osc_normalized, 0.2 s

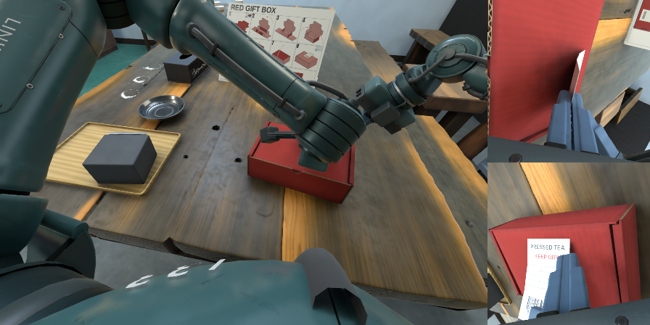R 545 -81 117, 4 53 -85, -5 -85 -53, 0. L 476 -20 130, 75 -4 -66, 66 -5 75, 0. Base. Head 18 47. Camera 105 25 417, 65 22 -73, 31 -95 0

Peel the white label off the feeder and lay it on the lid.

[-0.002, 0.016, 0.004, 0.000, 0.000, 0.000, 0.99, -0.043, 0.002, -0.101, -0.002, -0.100, 0.000, 1.00, 0.000, 0.000, 0.000, 0.000, 0.000]
